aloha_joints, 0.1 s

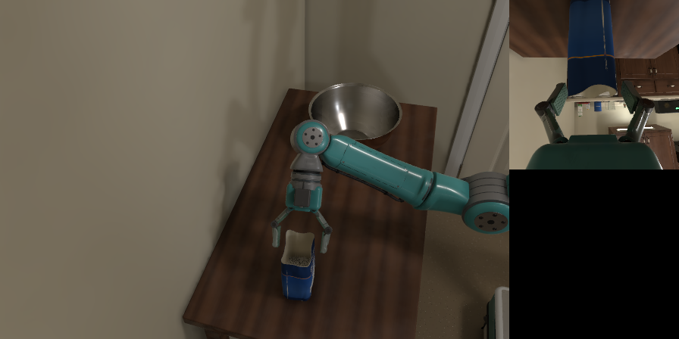R joints -2 39 74 48 -109 104, 974 192 887, -8 71 -70, -99 -11 1, 88. Camera 822 757 1709, 27 -66 -70, -95 -31 -7
[-0.040, 0.679, 1.287, 0.846, -1.897, 1.816, 0.92]

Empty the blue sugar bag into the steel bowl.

[-0.050, 0.663, 1.261, 0.833, -1.860, 1.788, 0.92]
